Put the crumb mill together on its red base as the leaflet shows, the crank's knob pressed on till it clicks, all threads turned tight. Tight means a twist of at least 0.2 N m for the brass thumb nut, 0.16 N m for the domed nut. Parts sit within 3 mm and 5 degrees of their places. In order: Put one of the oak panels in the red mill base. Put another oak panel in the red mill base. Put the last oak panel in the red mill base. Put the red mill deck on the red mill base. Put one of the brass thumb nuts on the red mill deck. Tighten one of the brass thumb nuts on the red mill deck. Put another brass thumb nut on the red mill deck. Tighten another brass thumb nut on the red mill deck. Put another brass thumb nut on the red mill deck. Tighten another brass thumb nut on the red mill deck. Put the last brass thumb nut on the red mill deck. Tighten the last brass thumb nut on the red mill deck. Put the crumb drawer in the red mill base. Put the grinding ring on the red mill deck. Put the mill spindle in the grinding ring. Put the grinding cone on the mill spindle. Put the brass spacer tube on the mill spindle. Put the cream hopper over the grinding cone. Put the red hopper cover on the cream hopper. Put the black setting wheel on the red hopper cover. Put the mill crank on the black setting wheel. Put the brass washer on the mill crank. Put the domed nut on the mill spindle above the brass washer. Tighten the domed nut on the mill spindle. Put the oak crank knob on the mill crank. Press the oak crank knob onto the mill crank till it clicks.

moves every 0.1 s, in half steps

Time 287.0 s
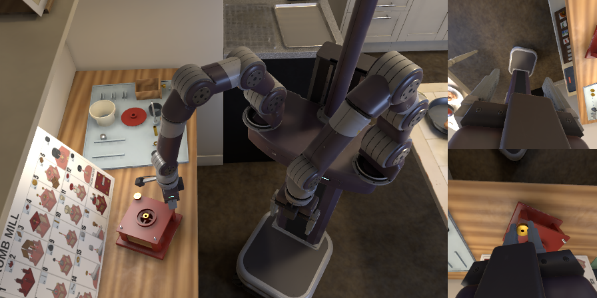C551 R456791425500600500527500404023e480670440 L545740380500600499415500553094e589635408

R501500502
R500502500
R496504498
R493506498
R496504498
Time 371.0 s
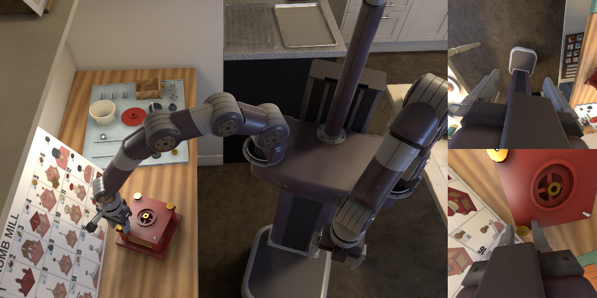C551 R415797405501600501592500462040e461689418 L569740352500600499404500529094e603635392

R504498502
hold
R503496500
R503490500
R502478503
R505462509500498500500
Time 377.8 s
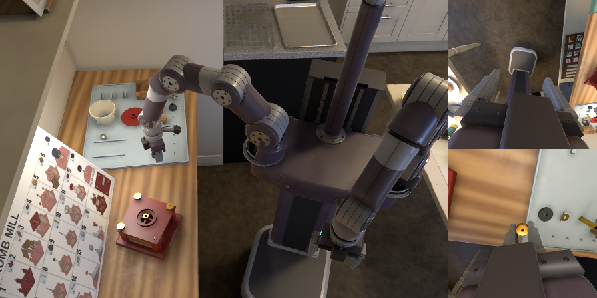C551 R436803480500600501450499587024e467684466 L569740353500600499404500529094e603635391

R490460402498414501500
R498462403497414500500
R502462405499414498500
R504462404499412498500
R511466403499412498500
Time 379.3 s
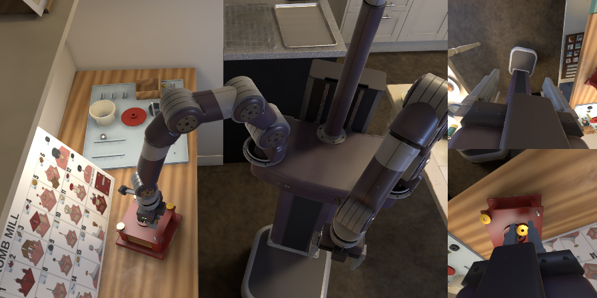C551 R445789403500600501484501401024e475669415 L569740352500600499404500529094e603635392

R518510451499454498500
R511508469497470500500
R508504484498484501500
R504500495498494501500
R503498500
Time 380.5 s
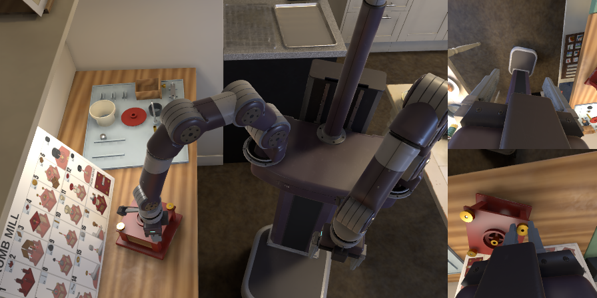C551 R447791395500600500510500401024e476671410 L569740352500600499404500528094e603635392

hold
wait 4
R500500500
R497502500
R493502501500498500500
R491504502
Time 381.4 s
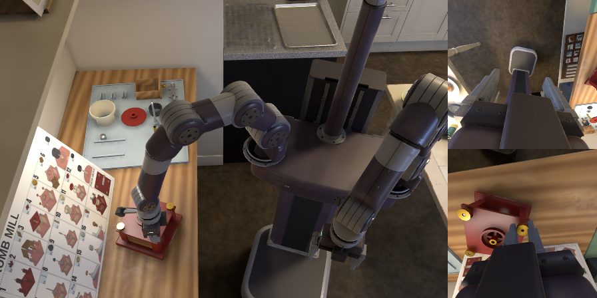C551 R445792395500600500511500401024e475672410 L569740352500600499404500529094e603635391

R494504502
R497502500
R500500500
R501502502
R502506503
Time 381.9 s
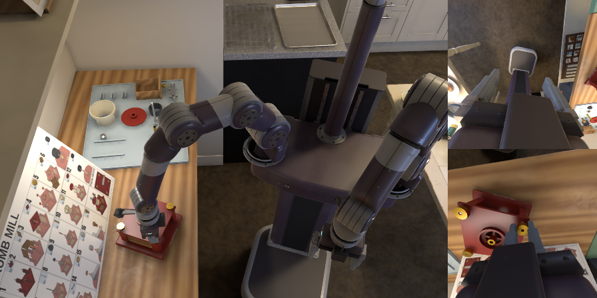C551 R444793395500600500511500401024e474674410 L569740352500600499404500528094e603635392

R504510502
R503510500
R501510502
R501506502
R503504500
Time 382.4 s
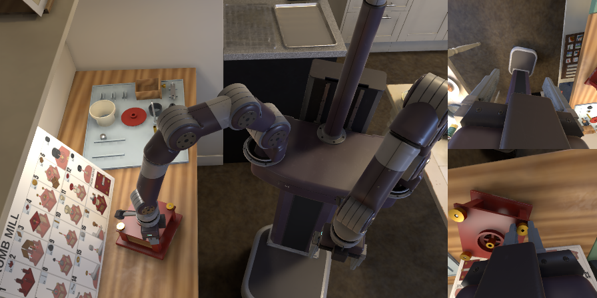C551 R444796395500600500511500401024e473676410 L569740353500600499404500529094e603635392

hold
hold
R503504500499548498500
R503504500499598498500
R503504500500612500500
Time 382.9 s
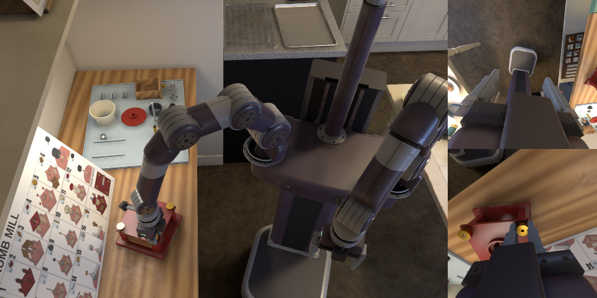C551 R444796395500600500465500406024e473676410 L569740353500600499404500529094e603635391

R503504500499614498505
R503504500497614500500
R503504500500616500500
R503504500499614498500
R503504500497614500500
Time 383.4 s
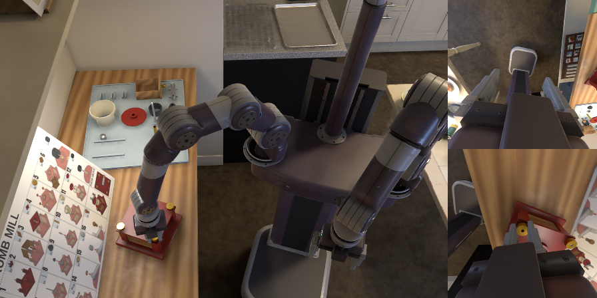C551 R444796395500600500401500488024e473676409 L569740353500600499404500529094e603635391

R501504502499614498500
R501504502499614498500
R501504502500616500500
R501504502499614498500
R503504500497614500500
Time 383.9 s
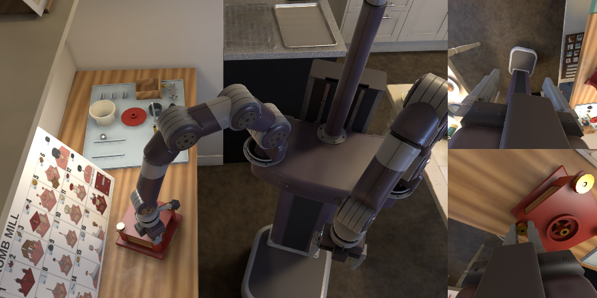C551 R444796395500600500444500583024e473677409 L569740352500600499404500528094e603635391

R503504500498614501500
R503504500500614500500
R504504502499614498500
R504504502497614500500
R504504502498614501500
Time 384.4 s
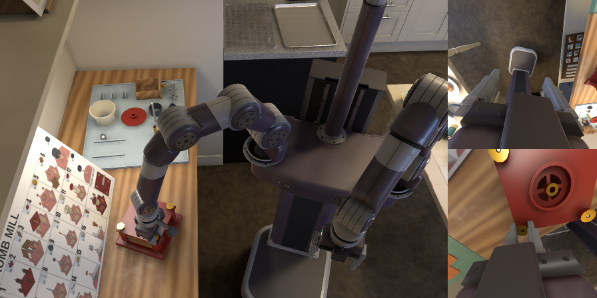C551 R444796395500600501548500588024e473676409 L569740352500600499404500529094e603635391

R504504502499614498500
R504504502497614500500
R504504502498614501500
R504504502500614500500
R504504502499614498500
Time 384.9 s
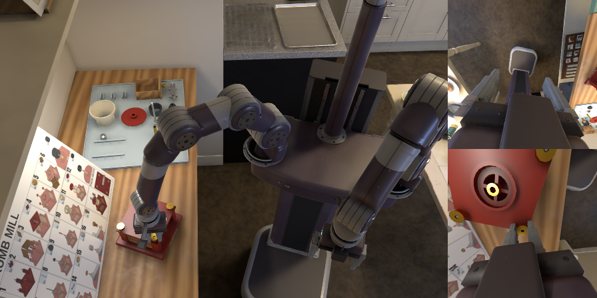C551 R444796395500600501600500498024e473677409 L569740352500600499404500529094e603635391

R503504500497614500500
R503504500500614500500
R503504500500606500500
R503504500500566500500
hold
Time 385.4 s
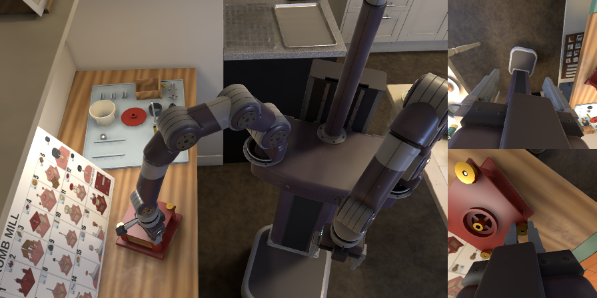C551 R444796395500600501566500425023e473677409 L569740353500600499404500529094e603635391

hold
hold
R503504500500502500510
R503504500500502500508
hold
hold
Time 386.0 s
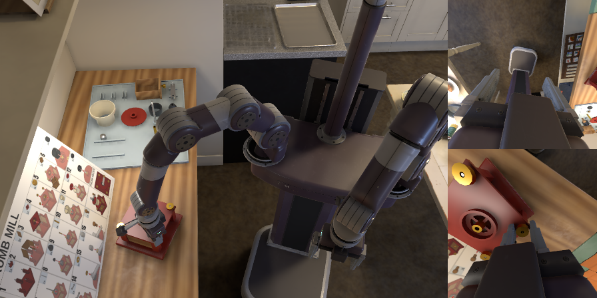C551 R444797395500600501565500424031e473677409 L569740352500600499404500528094e603635392

R504496502498474501500
R504496502498428501500
R502496503500400500500
R501496502502392499500
R501498502500390500500
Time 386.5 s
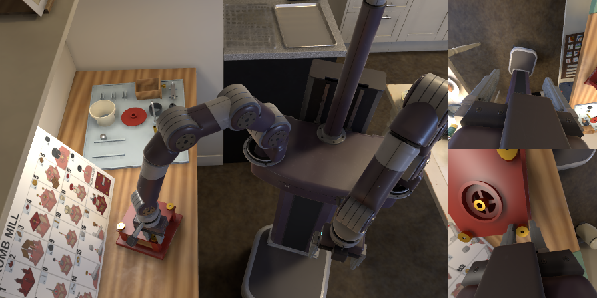C551 R445797395501600501598500482031e473677409 L569740352500600499404500528094e603635392

R501498502500390500500
R501496502501392502500
R503496500501392502500
R504498502500392500500
R501498502500392500500
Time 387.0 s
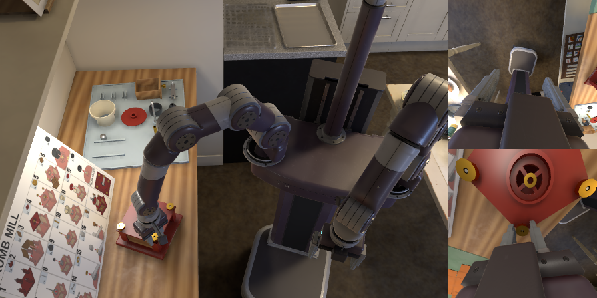C551 R445797395500600501564500577031e473677409 L569740352500600499404500529094e603635392

R501498502500390500500
R503498500500390500500
R503496500500390500500
R501496502501390502500
R501498502501390502500
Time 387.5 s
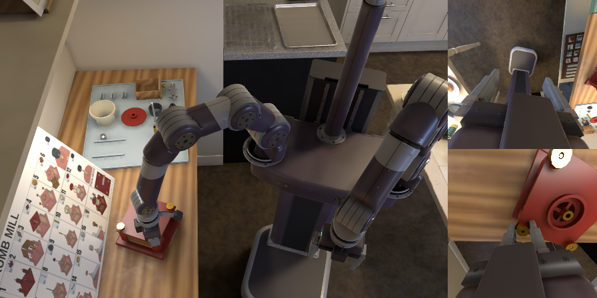C551 R444797395500600500464500593031e473677409 L569740352500600499404500529094e603635392

R504498502501392502500
R503498500500392500500
R503496500502390499500
R501496502501390502500
R501498502500392503500
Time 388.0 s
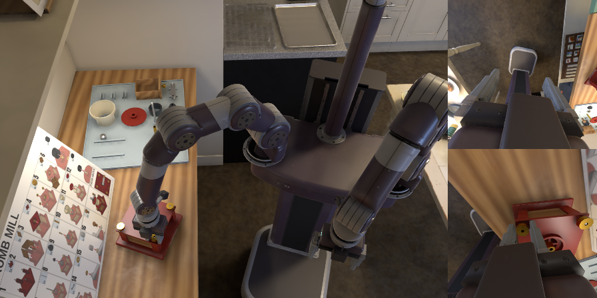C551 R444796395500600500401500515031e473677409 L569740352500600499404500529094e603635392

R504498502501390502500
R504496502501390502500
R503496500500392500500
R503498500500390500500
R501498502501390502500
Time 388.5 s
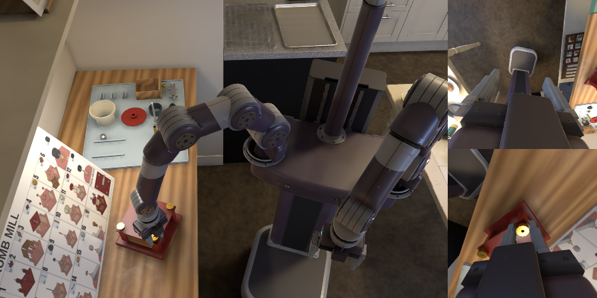C551 R445796395501600500439500421031e473677410 L569740352500600499404500529094e603635392

R501498502501392502500
R504498502500414500500
R504498502500460500500
hold
hold
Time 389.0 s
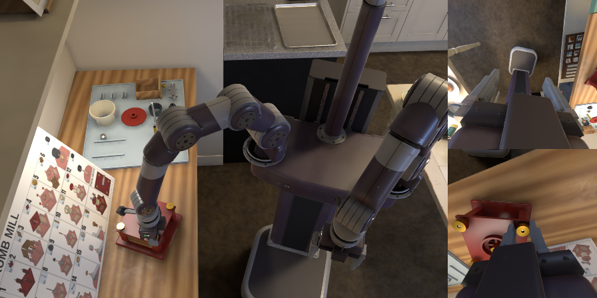C551 R445796395501600500494500400031e473677409 L569740352500600499404500529094e603635392

R501496502498502501495
hold
R503498500500500500495
hold
R503498500500500500495
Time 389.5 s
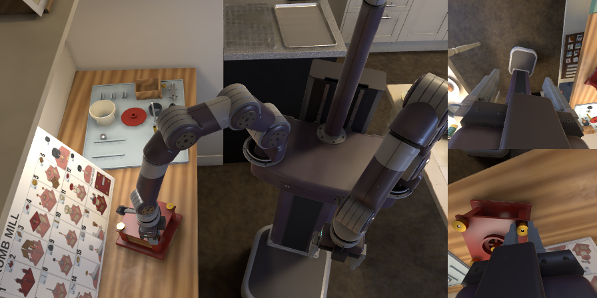C551 R444796395500600500493500400024e473676410 L569740353500600499404500529094e603635392

hold
R503498500500508500500
R503500500500546500500
R503500500500588500500
R503500500499608498500
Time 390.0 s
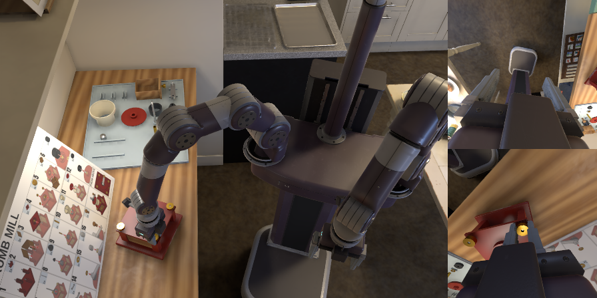C551 R444796395500600500450500413023e473676409 L569740353500600499404500529094e603635391

R503500500499610498500
R503500500499610498500
R503500500499612498500
R503500500497610500500
R501500502497610500500
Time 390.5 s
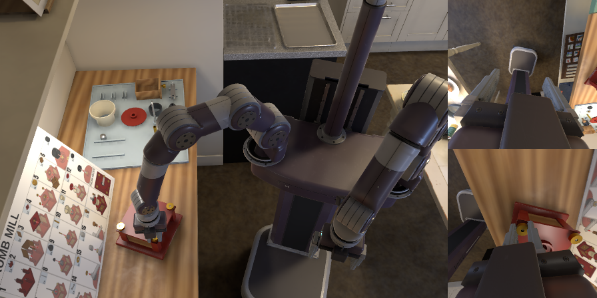C551 R444796395500600499400500502024e473676410 L569740353500600499404500529094e603635391

R501500502499610498500
R501498502499610498500
R501498502499610498500
R501500502499610498500
R501500502497610500500
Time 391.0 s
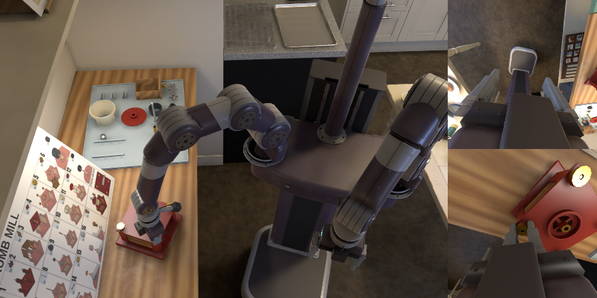C551 R444796395500600500452500588024e473676409 L569740352500600499404500528094e603635391

R501500502497610500500
R501498502497610500500
R501498502497610500500
R501498502497610500500
R501498502497610500500
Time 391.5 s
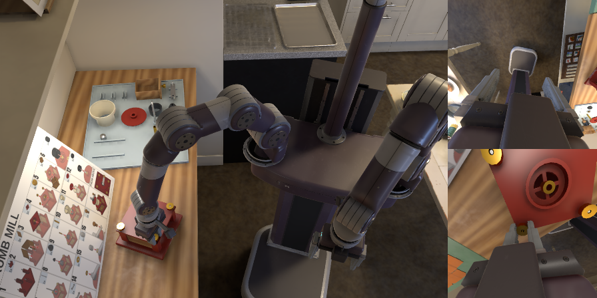C551 R444796395500600500554500584024e473676409 L569740352500600499404500528094e603635392

R501498502498610501500
R502498503498610501500
R502498503498610501500
R502498503498608501500
R504498502497608500500
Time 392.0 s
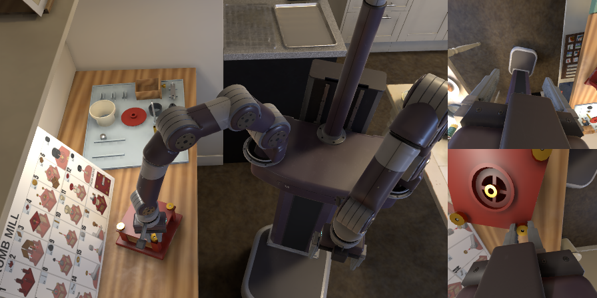C551 R444796395500600501600500494024e473676409 L569740352500600499404500529094e603635392

R504498502497610500500
R504498502500610500500
R504498502500602500500
R503498500500562500500
R503498500500520500500
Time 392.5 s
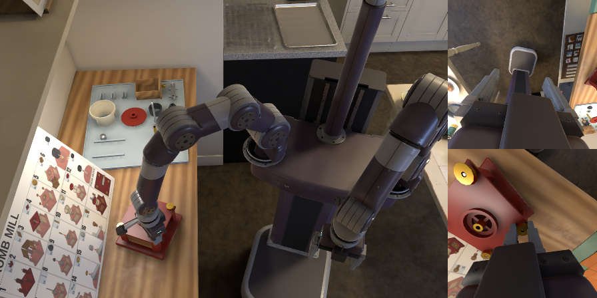C551 R444796395500600500565500424023e473676409 L569740352500600499404500529094e603635392

hold
R504498502500500500500
R504498502500500500510
R504498502500500500508
hold
R501498502
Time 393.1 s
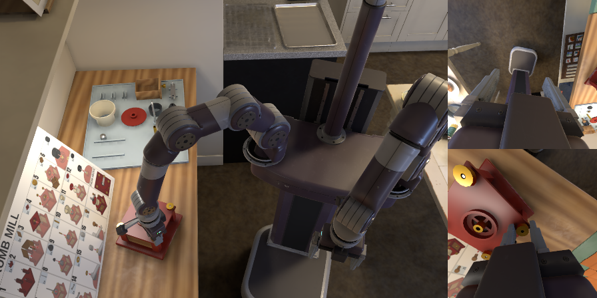C551 R445797395500600501565500424031e473676409 L569740352500600499404500529094e603635392

R501498502500492500500
R501498502500454500500
R501498502500412500500
R501498502500394500500
R501498502501390502500
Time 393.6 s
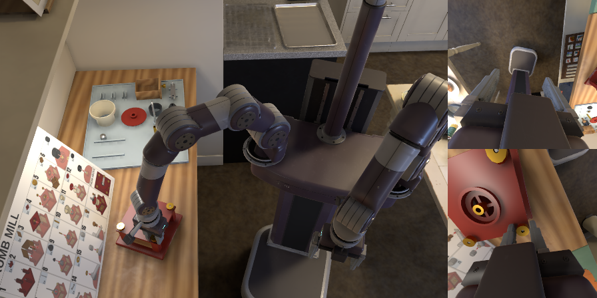C551 R444797395500600500592500460031e473677409 L569740352500600499404500529094e603635392

R501498502501390502500
R503496500500392500500
R503496500500390500500
R501498502501390502500
R501498502501390502500
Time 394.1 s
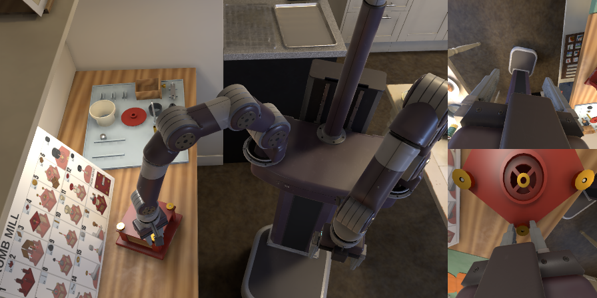C551 R444797395499600500573500568031e473676409 L569740352500600499404500529094e603635392

R503498500500390500500
R503498500500390500500
R501498502501390502500
R501498502501392502500
R503498500501390502500
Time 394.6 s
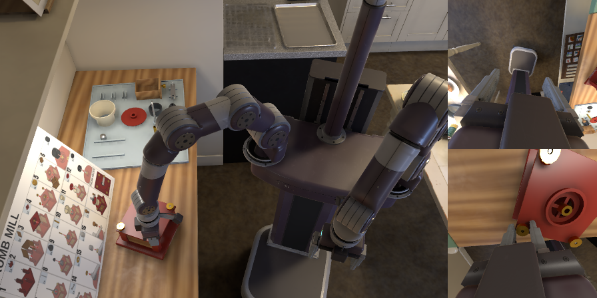C551 R444797395499600499476500597031e473676409 L569740352500600499404500529094e603635392

R503498500501390502500
R503496500503390500500
R503496500503390500500
R503498500500390500500
R504498502500392500500
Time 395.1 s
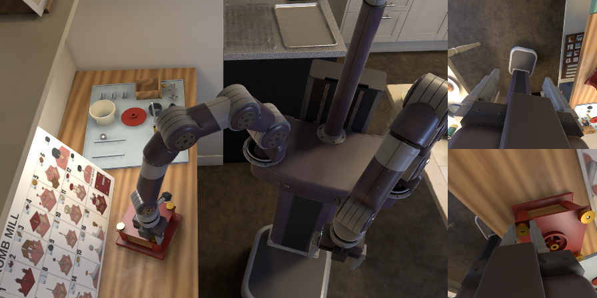C551 R444797395500600499404500527031e473677409 L569740352500600499404500529094e603635392

R502498503501390502500
R501498502501390502500
R503498500501390502500
R504498502501392502500
R504496502500390500500
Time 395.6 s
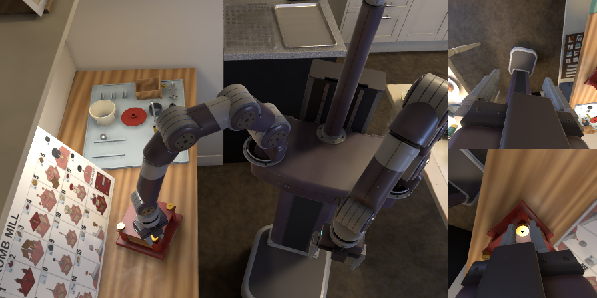C551 R444797395500600500430500429031e473677409 L569740352500600499404500529094e603635392

R501496502500392500500
R501498502501398502500
R503498500501436502500
R503498500
hold
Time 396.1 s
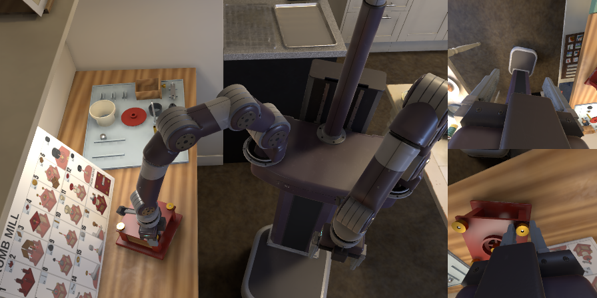C551 R445797395500600501492501400031e473677409 L569740352500600499404500529094e603635392

hold
R501496502500500500495
hold
R501498502498500501495
hold
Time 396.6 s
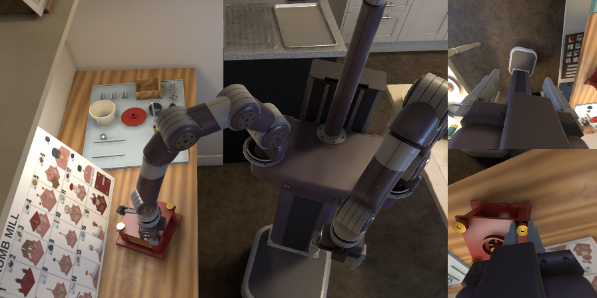C551 R444796395500600500492500400024e473677409 L569740353500600499404500529094e603635392

R503498500500500500495
hold
R503498500500508500500
R503498500500548500500
R503498500499588498500
R503498500499606498500
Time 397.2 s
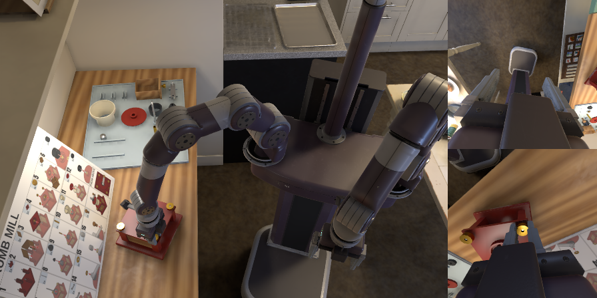C551 R444796395500600500458500409024e473677409 L569740352500600499404500529094e603635391

R503498500499610498500
R501498502499610498500
R501498502497608500500
R501498502497610500500
R501498502499610498500
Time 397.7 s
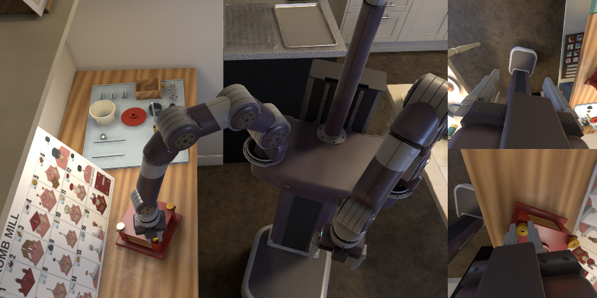C551 R444797395500600499400500492024e473677410 L569740352500600499404500528094e603635391

R501498502499608498500
R501498502499610498500
R501498502499610498500
R501498502499610498500
R501498502499608498500
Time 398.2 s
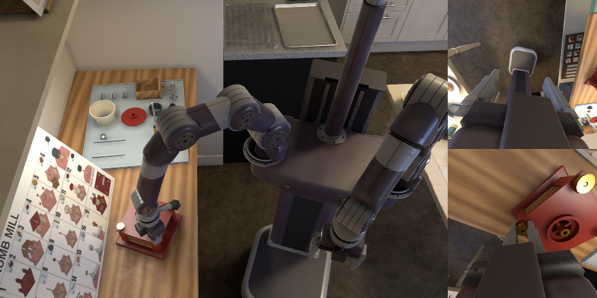C551 R444797395500600500443500582024e472676409 L569740352500600499404500528094e603635391

R501498502497610500500
R502498503497610500500
R502498503497610500500
R502498503497610500500
R502498503497608500500
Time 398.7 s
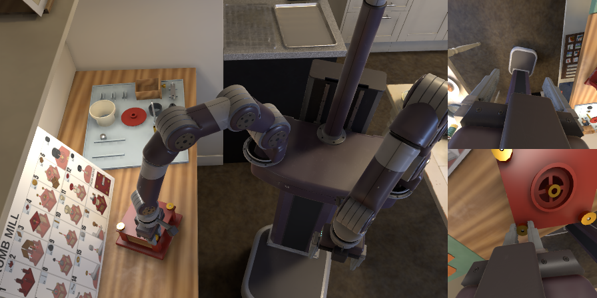C551 R444797395499600500544500590024e472676409 L569740352500600499404500528094e603635392

R502498503497610500500
R502498503497610500500
R502498503499608498500
R504498502500608500500
R504498502500608500500
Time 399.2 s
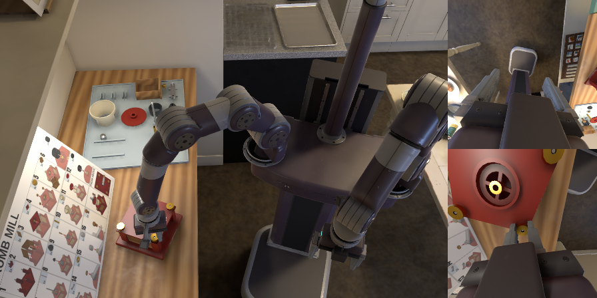C551 R444797395500600500600500506024e472676409 L569740352500600499404500529094e603635392

R504498502499608498500
R504498502499610498500
R504498502500602500500
R504498502500562500500
R504498502500520500500
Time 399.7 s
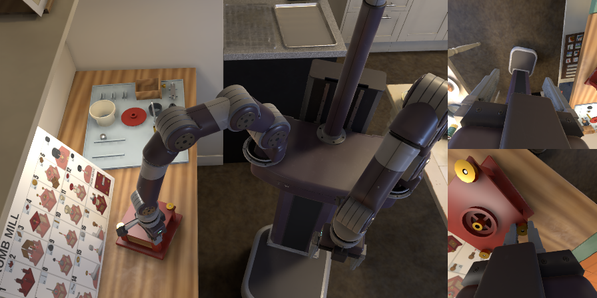C551 R444797395500600500567500426024e472676409 L569740352500600499404500529094e603635392

hold
hold
R504498502500500500510
R504498502500500500508
hold
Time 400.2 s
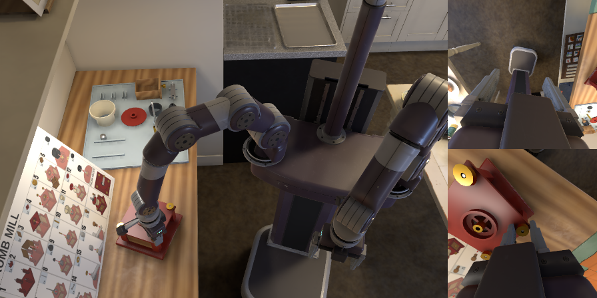C551 R445797395500600501566500424032e472676409 L569740352500600499404500529094e603635392

hold
R500498500500492500500
R501498502500452500500
R501498502500410500500
R501498502500394500500
